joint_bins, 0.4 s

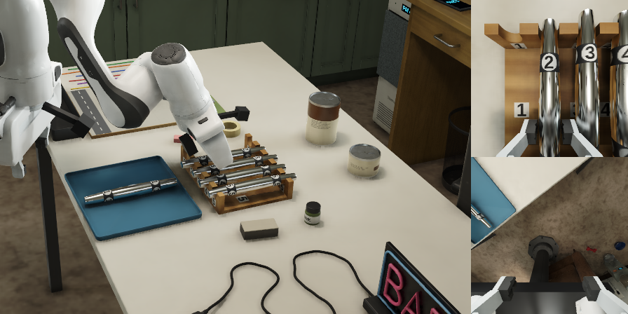R joints 24 10 3 117 -1 53 28, 576 -94 259, 0 0 -100, 0 -100 0, 80. L joints 9 52 -7 90 -23 22 59, 806 329 43, 32 22 -92, 55 -83 0, 28. Camera 1062 -1130 924, -12 85 -51, 98 17 5

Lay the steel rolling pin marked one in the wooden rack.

128 127 128 129 128 128 128 255 128 122 128 132 128 130 127 89
